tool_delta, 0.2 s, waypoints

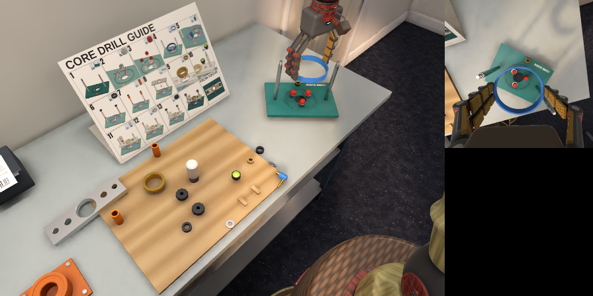R 246 557 742, 1 100 0, 88 -1 48, 110. Camera 700, -1 78 62, 100 1 0

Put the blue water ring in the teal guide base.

R500500528500500500490
